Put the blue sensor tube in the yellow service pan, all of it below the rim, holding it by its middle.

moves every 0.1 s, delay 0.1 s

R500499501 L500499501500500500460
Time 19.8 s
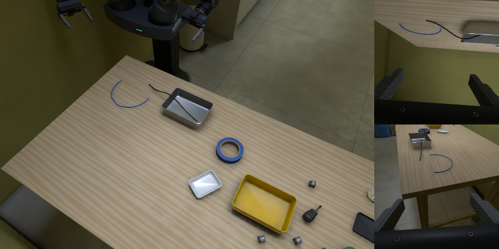C555 R370698544558543431428487431110e353602614 L497693516443534425580501440110e511598564

L497500499500501498460
L492500496500503496460
R500500501 L484501490501506492500
L477502484502509488460
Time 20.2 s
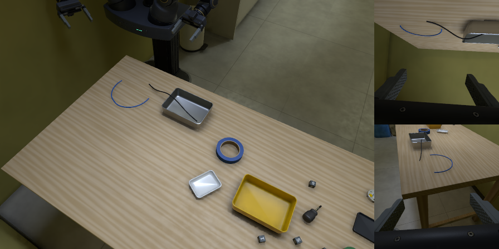C555 R370698544558543431428487431110e353602614 L494694515442537427578498437091e510597565

L469503479502512483460
L462504475502515479460
L459505473503516478470
L460506472503516478500
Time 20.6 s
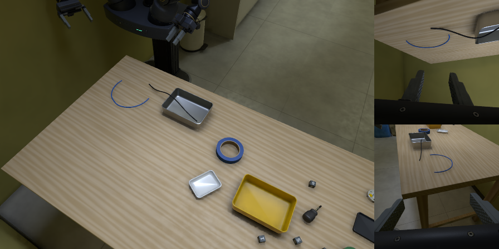C555 R370698544558543431428487432110e353602614 L480696505441553439562482424034e503594571

L463506474503516478500
L465506476503515480500
L469506477502513482500
L474505480501511485500
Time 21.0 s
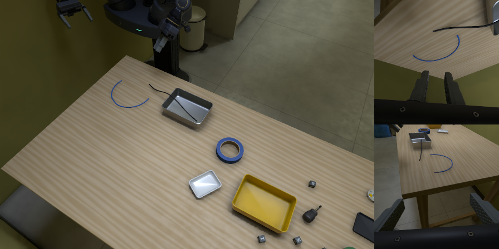C555 R370698544558543431428487432110e353602614 L465699495448572455536470412025e505594570

L479503484500509487500
L481503486501508489500
L480505485501508488500
L477507483502509486500
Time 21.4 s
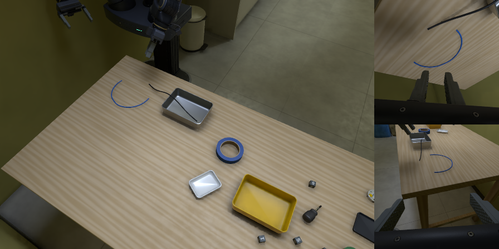C555 R370698544558543431428487432110e353602614 L456700489456581461520466408025e507597561

L476507482502510485500
L474509479502512483500e470506465
L470511476502514480500e458509461
L466513473502516478500e451513459
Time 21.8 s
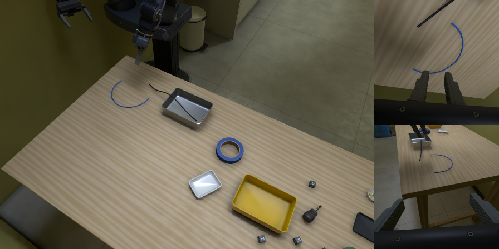C555 R370698544558543431428487432110e353602614 L444704479471591470495467406025e499600547

L465515472502516478500
L465517472502516478500
L468518474502515479500
L469519475502515479500
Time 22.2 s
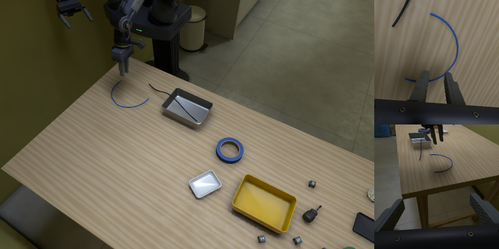C555 R369698544558543431428487432110e353602614 L430711468495597477464476410025e478607531

L471521476502515480500
L474521479502514482500
L480520482501512484500
L484516486501510487500
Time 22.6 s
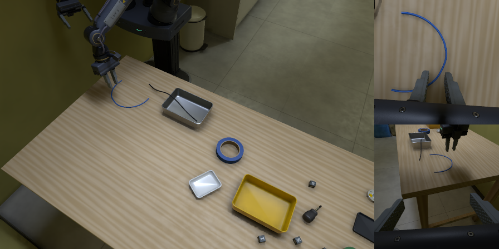C555 R369698544558543431428487432110e353602614 L419719459515597478444490418025e457621521

L490511491501507491500
L495506495
L498502498499501499500
L500500500
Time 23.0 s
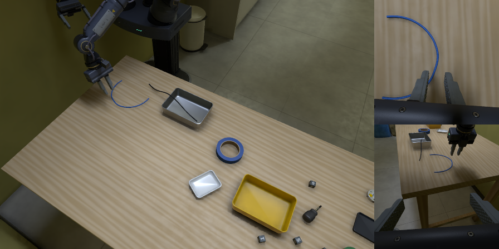C555 R369698544558543431428487432110e353602614 L414724455526594478435500424025e447631518

hold
L501499500500500500500
hold
hold
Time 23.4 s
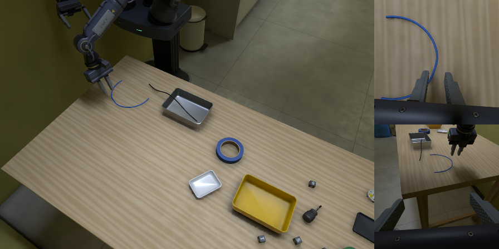C555 R369698544558543431428487432110e353602614 L414724455526594477435500424025e446632518

L505504497
L511509492500501500500
L516516488
L518521487500501500500
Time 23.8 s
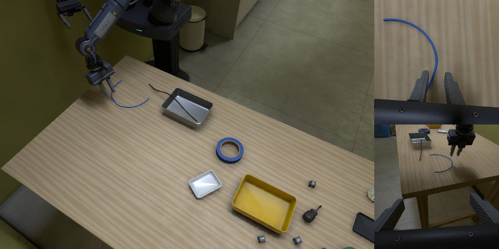C555 R369698544558543431428488432110e353602614 L416727452526594477434500425025e447633517

L514523490500501500500
L508522494
L504518498
L502513500
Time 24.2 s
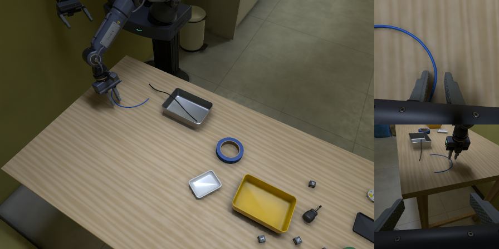C555 R369698544558543431428487432110e353602614 L421736448526594477434500425025e448638513

L500508501
L500504501
L500501501
hold
L500501501500501500474
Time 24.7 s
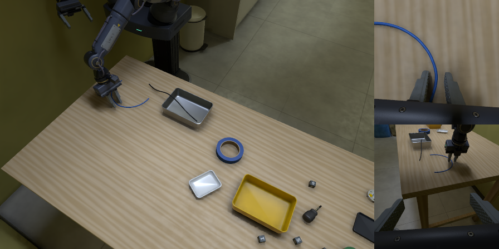C555 R369698544558543431428487432110e353602614 L421739448526594477434500425025e447641512

hold
hold
hold
hold
hold
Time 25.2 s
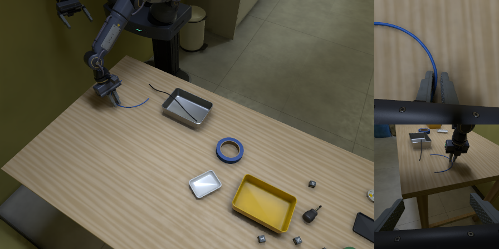C555 R369698544558543431428488431110e353602614 L421739448526594476433500426006e447641512

hold
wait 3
L502498501
L502493501
L502484502e507493500
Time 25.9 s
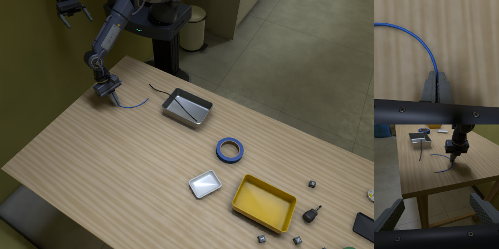C555 R369698544558543431428488432110e353602614 L421739448526594477433500426003e447640512

L502474503e509487503
L504465504500499500500
L504457505500499501500
L503451506499498502500
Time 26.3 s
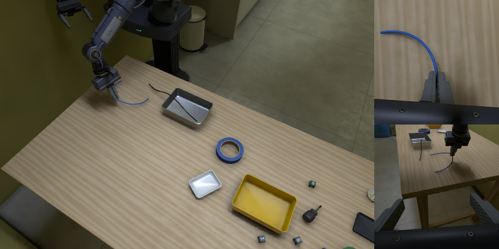C555 R369698544558543431428488431110e353602615 L422730449526594477433500426003e451635514

L503450505498497504500
L502449504497495506500
L501450504495493508500
L499452506494492510500
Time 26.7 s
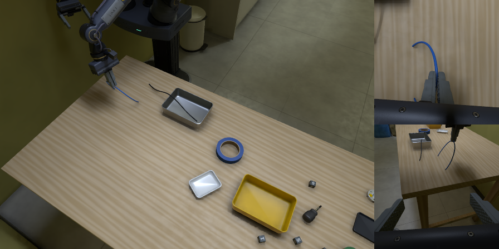C555 R369698544558543431428488431110e353602614 L423710451522594475436494423003e457623520

L498458508494491512500
L496464510494492511500
L496472511495493509500
L497482511496495506500
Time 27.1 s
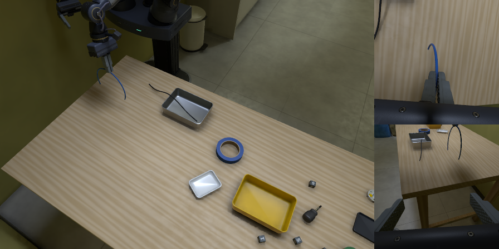C555 R370698544558543431428487431110e353602614 L422691454509594468450477417003e464612528

L498490509497497504500
L500496506
L500498503500499501500
hold
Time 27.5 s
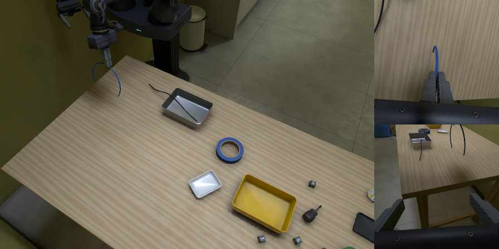C555 R369698544558543431428488431110e353602614 L421687457506594465454472416003e467607533

L500500500500500500500
hold
L501499501
hold
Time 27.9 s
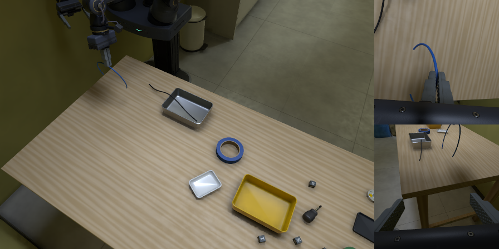C555 R369698544558543431428488431110e353602614 L421687457506594466454472416003e467608533

B501503500
B502509500
B503516500
B505522500
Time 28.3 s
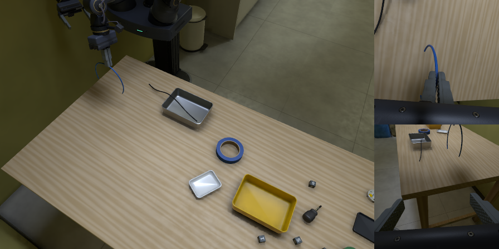C555 R370698543558543431428488432110e354602613 L421687456506594465454472416003e468607532

B506529500
B508535500
B509541500
B510547500
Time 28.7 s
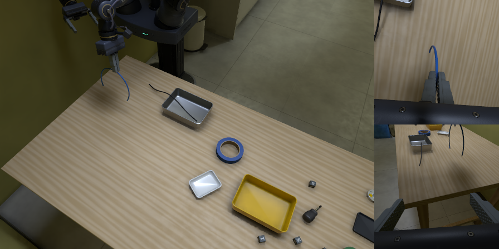C555 R381698534558543431428487431110e363602606 L432687447506594466454472416003e477608524

B511552500
B512556500
B513561500
B514565500
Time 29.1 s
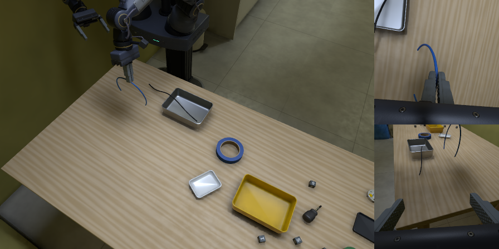C555 R395698522558543431428487431110e378602592 L446687435506594466454472416003e493607510

B514568500
B515570500
B516573500
B516575500
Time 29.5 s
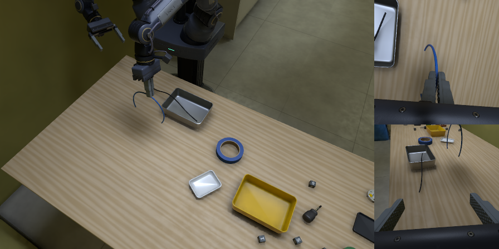C555 R419698500558543431428487432110e400602573 L470687413506594465454472416003e514607491

B516575500
B516576500
B516575500
B516575500
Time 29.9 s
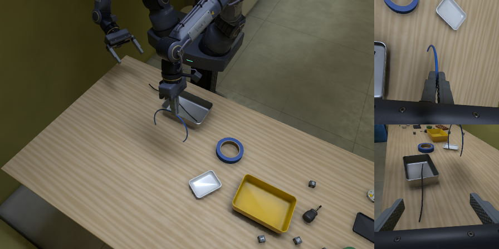C555 R443698479558543431428488431110e423602552 L494687392506594466454472416003e538607470

B516574500
B516572500
B515569500
B514565500
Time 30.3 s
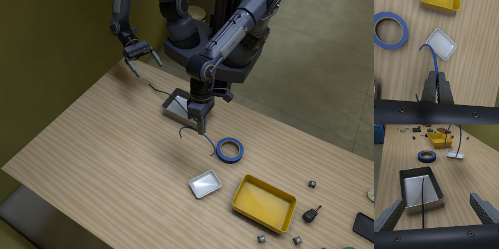C555 R466698459558543431428487432110e447602532 L517687372506594466454472416003e561607450

B513561500
B512556500
B511552500
B510547500
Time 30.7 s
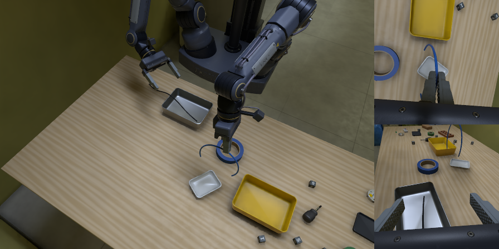C555 R485698442558543431428487432110e466602514 L536687355506594466454472416003e581607432

B509541500
B508536500
B506530500
B505523500
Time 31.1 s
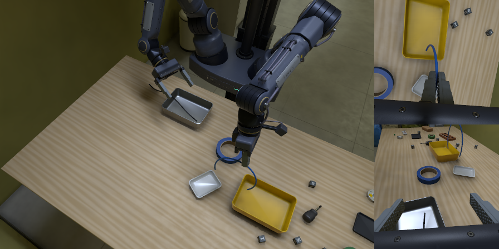C555 R498698430558543431428487432110e480602502 L549687343506594466454472416003e594607420

B504516500
B502509500
hold
hold
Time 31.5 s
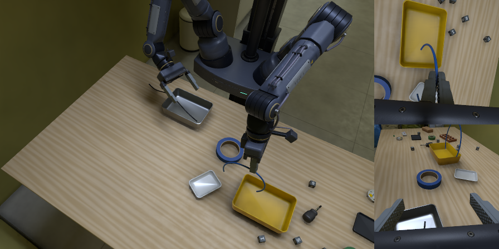C555 R502698426558543431428487432110e486602497 L553687339506594466454472416003e600607415

hold
hold
hold
hold
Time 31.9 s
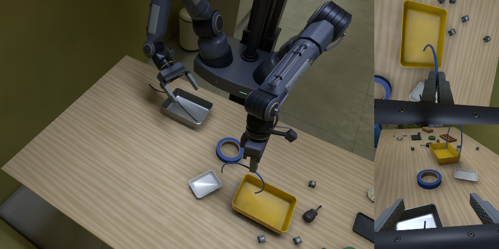C555 R502698427558543431428488432110e486602497 L553687340506594466454472416003e600607415

hold
hold
hold
hold
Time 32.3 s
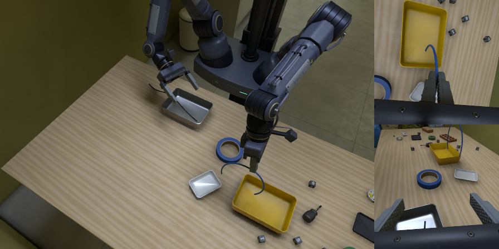C555 R502698427558543431428487432110e486602497 L553687340506594466454472416003e600607415

hold
hold
hold
hold
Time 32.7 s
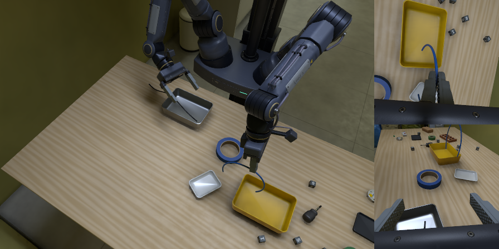C555 R502698427558543431428487432110e486602497 L553687340506594466454472416003e600607415

hold
hold
hold
hold
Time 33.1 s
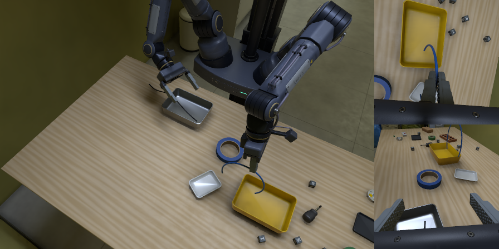C555 R502698427558543431428487432110e486602497 L553687340506594466454472416003e600607415

hold
hold
hold
hold
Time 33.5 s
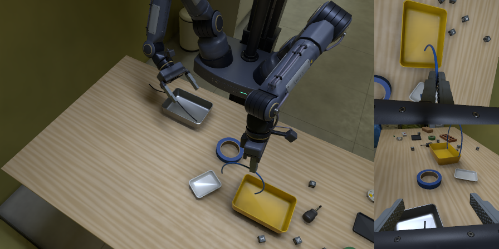C555 R502698427558543431428487432110e486602497 L553687340506594466454472416003e600607415

hold
hold
hold
hold
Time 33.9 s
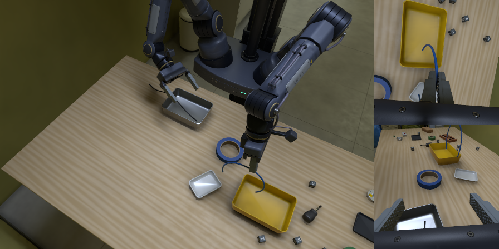C555 R502698427558543431428487432110e486602497 L553687340506594466454472416003e600607415

L507500499
L514500497
L525501493
L534502490500501500500
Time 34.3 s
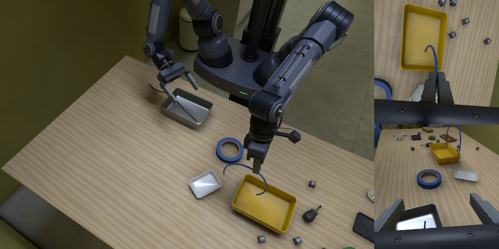C555 R502698427558543431428488432110e486602497 L556687339506594466454472416003e601607415

L540503488
L541504489499501500500
L537509490
L529516493
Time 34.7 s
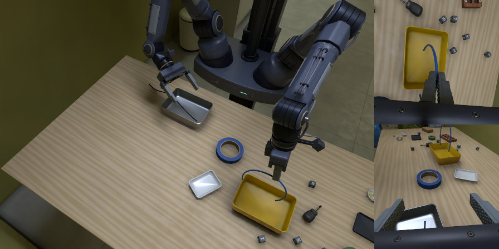C555 R502698427558543431428487432110e486602497 L573689333505593465453471416003e609606415

L517526495
L508534497
L500538496
L496537493
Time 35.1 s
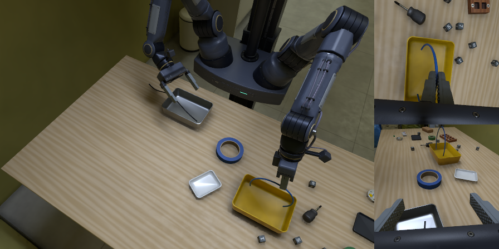C555 R502698427558543431428487432110e486602497 L579699331505593465453471416003e610609412

L491534486
L486530481
L484529479
L484529481
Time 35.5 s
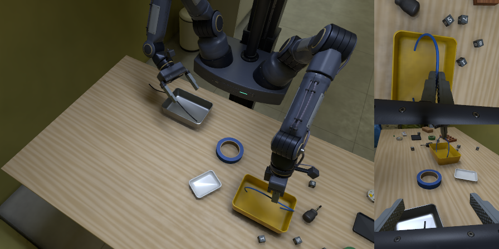C555 R502698427558543431428487432110e486602497 L574715324506594465453472416003e604617404

L486531486e488528480
L489532492
L493531496
L496527499
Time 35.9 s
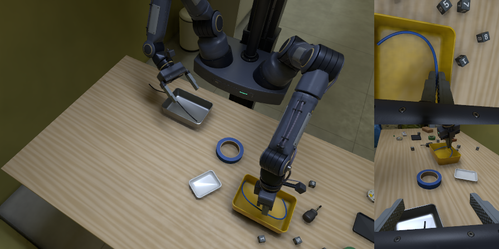C555 R502698427558543431428487432110e486602497 L569729319506594465453472416003e598628396

L498519501
L500512502
hold
L500501501
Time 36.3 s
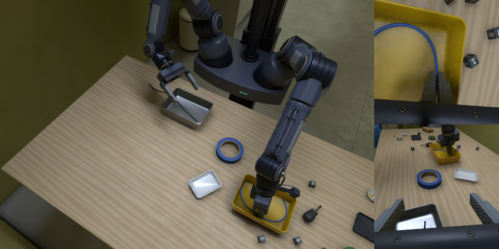C555 R502698427558543431428487432110e486602497 L568736319505593465453471416003e595633394

hold
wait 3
L501498501
L501498502
hold
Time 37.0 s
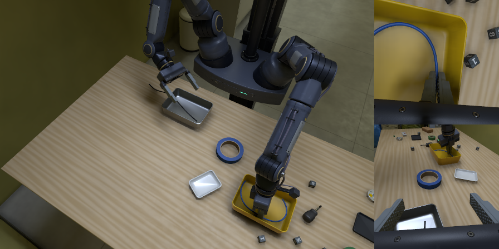C555 R502698427558543431428487432110e486602497 L568736319505593465453471416003e595633393

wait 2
L501499501500501500513
hold
L501499500500500500500
hold
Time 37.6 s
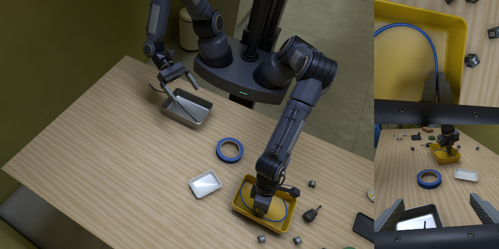C555 R502698427558543431428487432110e486602497 L568736319505593465452471417008e596633394

L500500501
hold
L500496502
L501490502
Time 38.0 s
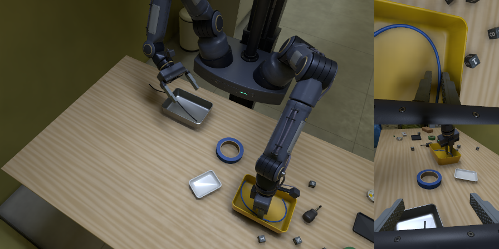C555 R502698427558543431428487432110e486602497 L568736319505593465453471417016e595633393

L502480504
L502471506
L498464510500500500540
L492462515500500500540
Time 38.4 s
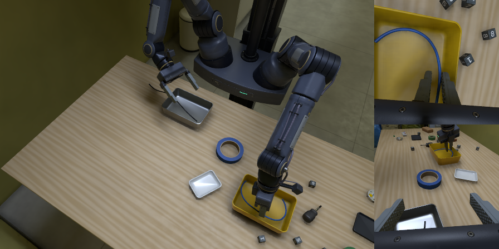C555 R502698427558543431428488432110e486602497 L568731320505593465453471417016e597628396

L487461519500500500540
L484461524500500500540
L484461526500500500540
L485461526500500500540
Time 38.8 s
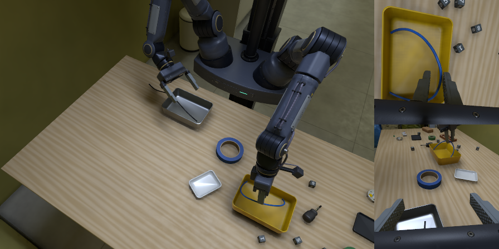C555 R502698427558543431428488431110e486602497 L565715326505593465453471417020e598618404

L488466522500500500540e505483517
L492476516500500500529
L496486509
L499494505
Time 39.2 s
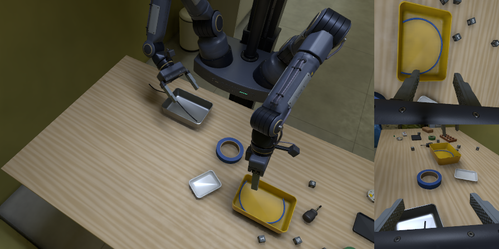C555 R502698427558543431428487431110e486602497 L559700336505593464453471417056e600610412

hold
hold
hold
hold
